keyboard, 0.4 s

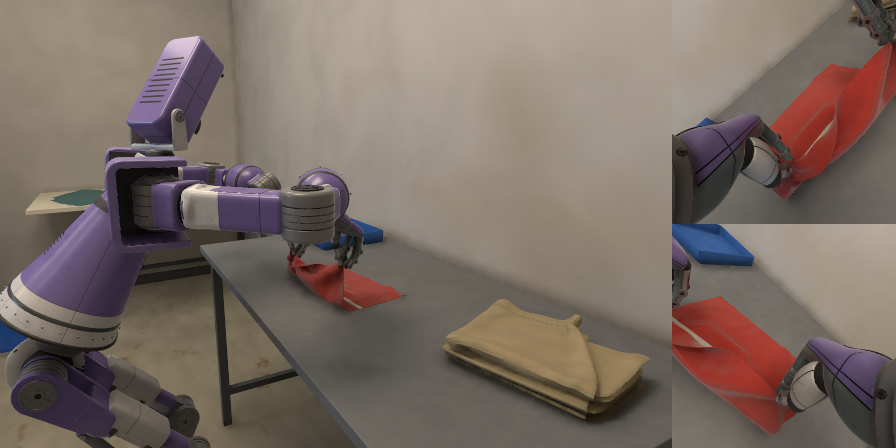R 15 355 1118, -8 99 -7, 75 11 65, 0, tips 13 40 124, 17 49 125, 3 49 125, -12 47 122. L -126 389 1322, -11 99 -3, -94 -11 -32, 0, tips 16 -45 122, 24 -55 125, 4 -53 124, -13 -50 122. Base. Camera 1273, 0 22 98, 100 1 0

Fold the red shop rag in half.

R> d19 r7 w12 k2 e1 j3 L> d13 r6 w11 k2 q3 j3
